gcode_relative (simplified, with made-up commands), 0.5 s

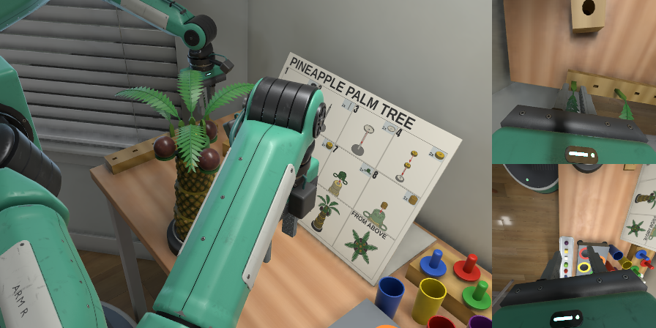R 327 -522 242, 0 0 -100, 98 17 0, 51. L 627 54 74, 0 -7 -100, -100 6 0, 22. Camera -1 -835 727, 52 60 -61, 76 -65 0

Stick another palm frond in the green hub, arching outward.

T2 G91 G1 X0.3 Y0.4 Z-7.7 A0.1 B0.1 C0.0 S0.0
